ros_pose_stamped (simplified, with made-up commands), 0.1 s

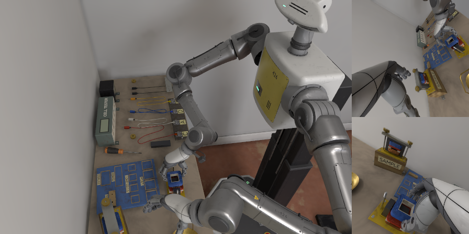R 511 128 102, 0 14 -99, 100 0 0, 58, tips 12 13 134, 26 87 136, 6 87 136, -12 47 60. L 579 433 341, 47 18 -87, -50 86 -9, 104, tips 9 10 133, 25 -112 135, 6 -113 135, -11 -113 131. Base. Camera 591 752 1109, -10 -70 -71, -99 14 0
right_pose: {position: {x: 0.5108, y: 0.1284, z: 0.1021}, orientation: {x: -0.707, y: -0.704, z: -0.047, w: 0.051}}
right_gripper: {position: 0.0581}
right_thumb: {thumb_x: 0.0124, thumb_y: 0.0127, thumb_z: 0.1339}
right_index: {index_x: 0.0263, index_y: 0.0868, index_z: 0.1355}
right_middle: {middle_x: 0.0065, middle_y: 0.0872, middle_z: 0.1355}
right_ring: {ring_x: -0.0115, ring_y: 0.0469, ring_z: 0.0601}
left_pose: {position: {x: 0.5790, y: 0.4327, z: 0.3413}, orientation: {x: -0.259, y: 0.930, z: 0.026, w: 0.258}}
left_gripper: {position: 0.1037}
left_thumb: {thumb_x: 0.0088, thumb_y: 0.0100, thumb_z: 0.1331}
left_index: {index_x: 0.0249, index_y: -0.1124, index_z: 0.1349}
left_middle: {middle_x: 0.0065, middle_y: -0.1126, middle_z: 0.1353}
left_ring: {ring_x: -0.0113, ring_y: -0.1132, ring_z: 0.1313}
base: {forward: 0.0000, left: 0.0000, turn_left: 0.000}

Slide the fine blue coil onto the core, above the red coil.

right_pose: {position: {x: 0.5094, y: 0.1287, z: 0.1006}, orientation: {x: -0.708, y: -0.703, z: -0.049, w: 0.049}}
right_gripper: {position: 0.0431}
right_thumb: {thumb_x: 0.0144, thumb_y: 0.0347, thumb_z: 0.1309}
right_index: {index_x: 0.0243, index_y: 0.0758, index_z: 0.1345}
right_middle: {middle_x: 0.0064, middle_y: 0.0757, middle_z: 0.1333}
left_pose: {position: {x: 0.5790, y: 0.4326, z: 0.3414}, orientation: {x: -0.259, y: 0.930, z: 0.026, w: 0.258}}
left_thumb: {thumb_x: 0.0088, thumb_y: 0.0099, thumb_z: 0.1331}
left_index: {index_x: 0.0249, index_y: -0.1125, index_z: 0.1348}
left_middle: {middle_x: 0.0065, middle_y: -0.1125, middle_z: 0.1353}
left_ring: {ring_x: -0.0114, ring_y: -0.1133, ring_z: 0.1313}
base: {forward: 0.0000, left: 0.0001, turn_left: 0.000}
